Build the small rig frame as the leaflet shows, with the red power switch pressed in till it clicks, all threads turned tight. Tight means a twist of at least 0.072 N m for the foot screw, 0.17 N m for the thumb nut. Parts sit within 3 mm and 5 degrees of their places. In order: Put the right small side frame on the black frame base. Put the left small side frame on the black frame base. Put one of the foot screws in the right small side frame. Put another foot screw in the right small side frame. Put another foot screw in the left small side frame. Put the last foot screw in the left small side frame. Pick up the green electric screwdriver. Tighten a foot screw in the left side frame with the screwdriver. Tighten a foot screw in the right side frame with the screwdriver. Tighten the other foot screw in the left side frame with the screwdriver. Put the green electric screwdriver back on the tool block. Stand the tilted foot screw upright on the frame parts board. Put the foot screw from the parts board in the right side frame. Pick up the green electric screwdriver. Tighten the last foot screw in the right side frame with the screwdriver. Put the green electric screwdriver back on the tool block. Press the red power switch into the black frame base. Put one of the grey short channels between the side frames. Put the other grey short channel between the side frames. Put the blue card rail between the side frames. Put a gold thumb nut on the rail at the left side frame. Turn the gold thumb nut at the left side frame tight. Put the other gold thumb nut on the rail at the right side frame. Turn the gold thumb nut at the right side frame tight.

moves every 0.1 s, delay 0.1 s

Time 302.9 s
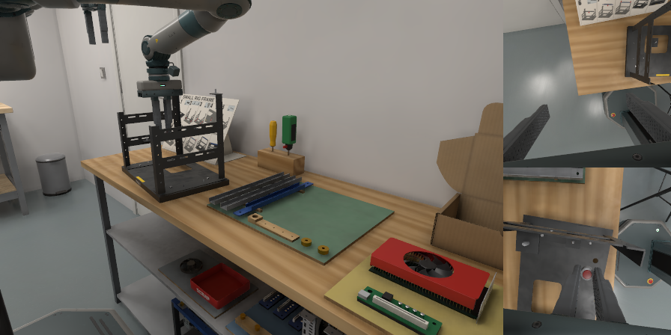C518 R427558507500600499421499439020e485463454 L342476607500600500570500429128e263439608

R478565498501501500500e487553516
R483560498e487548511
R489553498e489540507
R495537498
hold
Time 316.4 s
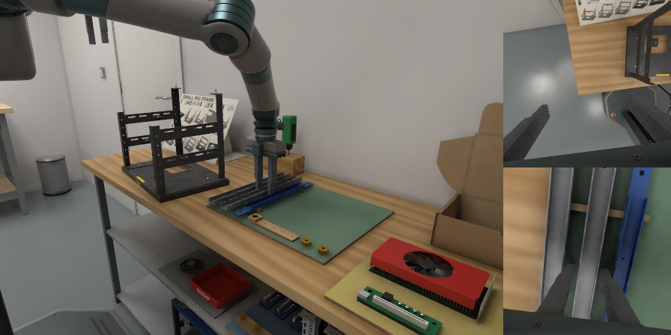C518 R511596492500600500570500428042e488476428 L342476607500600500570500429128e263438608

R486460485e505471475
R473457473e505466464
R462458462e502469452
R457464458e499474449
R462482463
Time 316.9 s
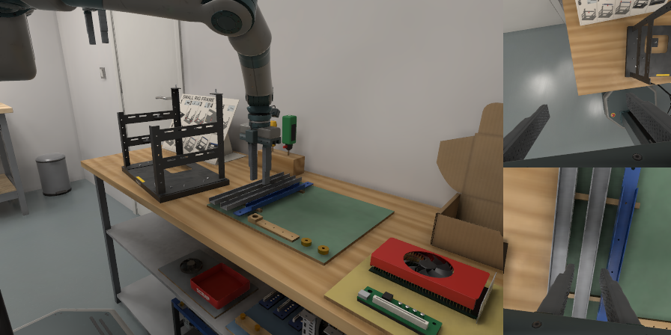C518 R503582484501600500570500428042e489464413 L342477607500600500570500429128e263438608

R470501471
R482510482
hold
R496503496
hold
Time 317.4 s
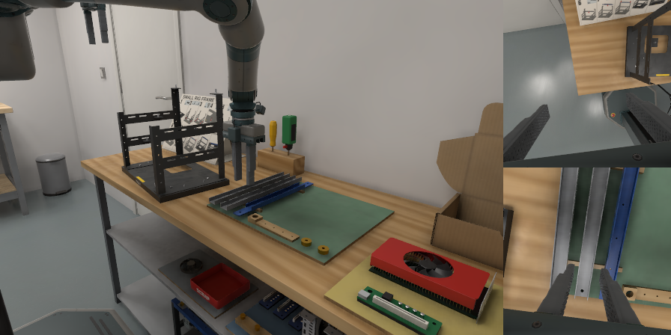C518 R494581475500600500570500428042e488464406 L343476607500600500570500429128e263438608

hold
hold
R508504507
R517510517
R528516528
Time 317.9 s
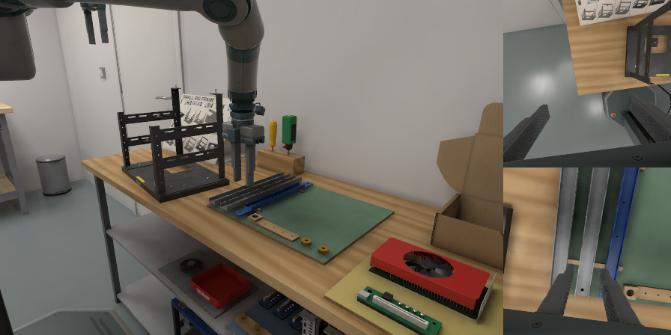C518 R494581475500600500570500428042e488464406 L342476607500600500570500429128e263438608

R534519535
R538520538
R536521536
R527524526e497522542
R515527514
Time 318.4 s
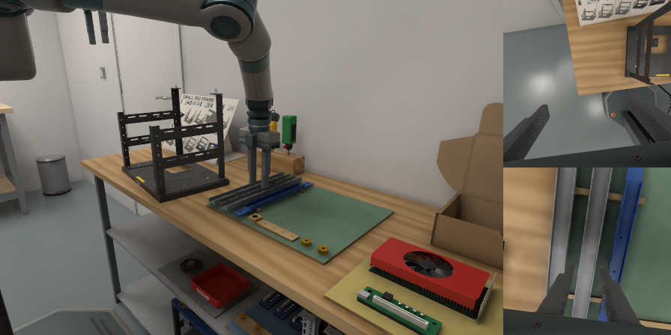C518 R508589489499600500570500428042e488472425 L343477608500600500570500429128e263438608

R506521505
R501513501
hold
hold
hold
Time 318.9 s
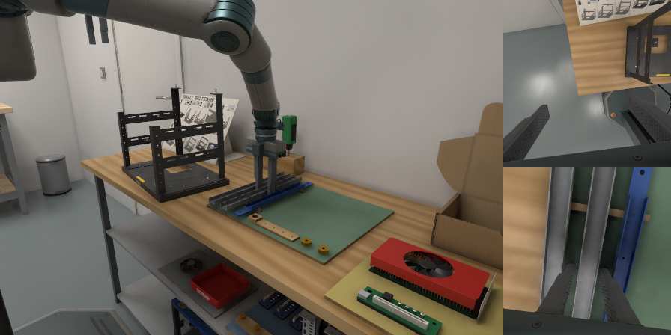C518 R511596492500600500570500428042e488476429 L342476607500600500570500429128e263439608

hold
R499485498
R496471495
R486459485
R473456474
R463458463
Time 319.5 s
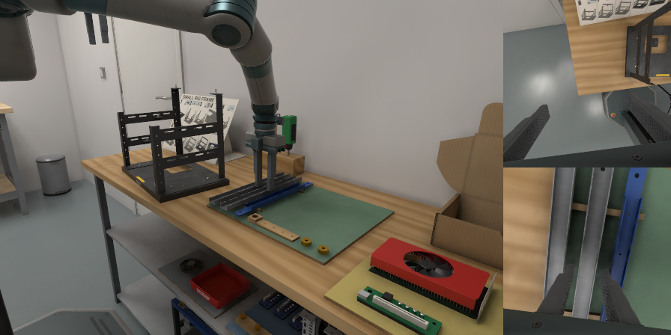C518 R509588490500600500570500428042e489469421 L343477608500600500570500429128e263439608

R458463458
R462482463e498484463
R471501471e497497476
R482510483e499501493
Re499505497
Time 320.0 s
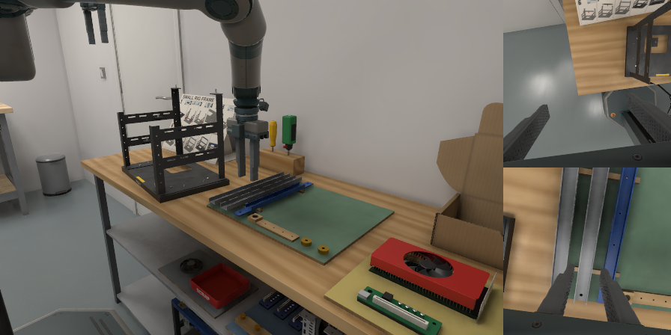C518 R495579477501600500570500428042e488463407 L342476607500600500570500429128e263438608

hold
hold
hold
hold
R507504507
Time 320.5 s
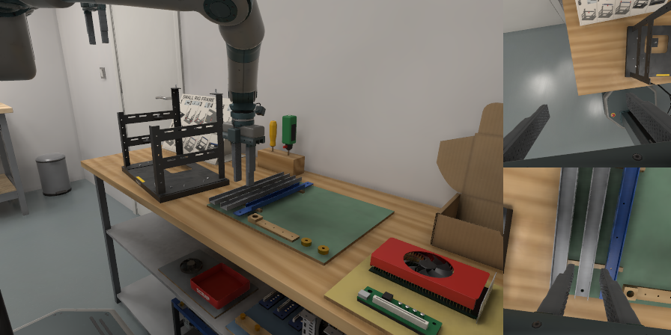C518 R494581475500600500570500428042e488464406 L343476607500600500570500429128e263438608

R517509517
R527515528
R534519535
R537520537
R536521536e498521549
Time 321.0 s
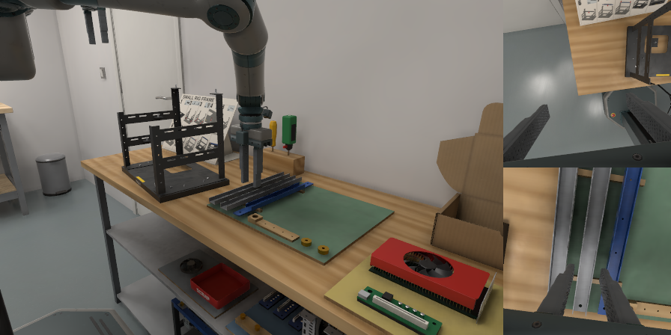C518 R501585482499600500570500428042e489467414 L343476607500600500570500429128e263438608

R526524526e497521542
R515527514
R506521505
hold
hold
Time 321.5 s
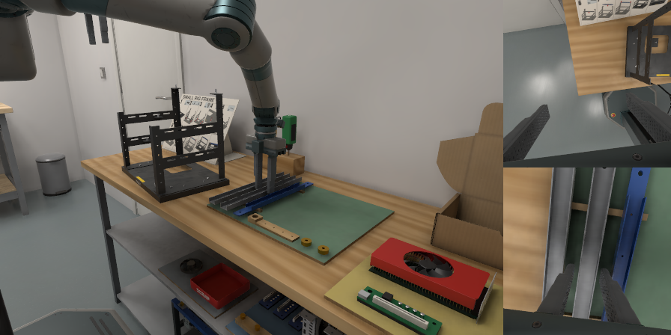C518 R510595492499600500570500428042e488475428 L343477608500600500570500429128e263439608

R500501499
hold
hold
R500499499500501500460
R500499499500501500460
R499499499500501500460
